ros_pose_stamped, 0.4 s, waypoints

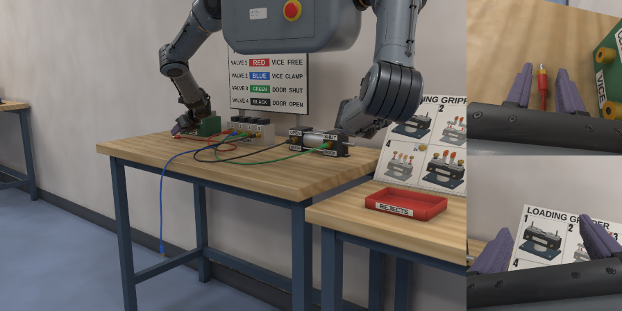R 292 -147 1066, 99 2 17, -4 -93 36, 94. L 394 838 885, 9 84 -54, 99 -11 0, 34. Base. Camera -1043 -644 1230, 76 62 -22, 62 -78 -4
right_pose: {position: {x: 0.2918, y: -0.1466, z: 1.0658}, orientation: {x: 0.632, y: 0.125, z: 0.753, w: 0.133}}
right_gripper: {position: 0.0940}
left_pose: {position: {x: 0.3941, y: 0.8375, z: 0.8846}, orientation: {x: -0.654, y: -0.585, z: -0.358, w: 0.319}}
left_gripper: {position: 0.0342}
base: {forward: 0.0000, left: 0.0000, turn_left: 0.000}

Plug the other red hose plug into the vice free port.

right_pose: {position: {x: 0.2918, y: -0.1469, z: 1.0659}, orientation: {x: 0.632, y: 0.125, z: 0.753, w: 0.133}}
left_pose: {position: {x: 0.3950, y: 0.8435, z: 0.8699}, orientation: {x: -0.654, y: -0.585, z: -0.358, w: 0.319}}
base: {forward: 0.0000, left: -0.0001, turn_left: 0.000}
